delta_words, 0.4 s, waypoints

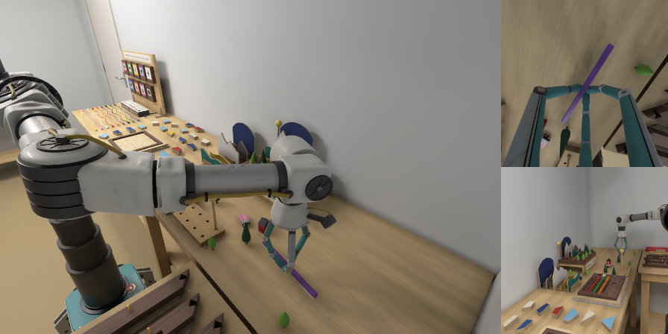R 76 514 432, 0 100 1, -84 0 -54, 6, tips 0 -12 199, 5 7 197, -5 7 197. Base. Camera 554, -1 48 88, 100 2 0

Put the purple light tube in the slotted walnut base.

R left 56 up 63 away 83 tipaway 0 close 2t500517494i486488493m514488493 B500500500
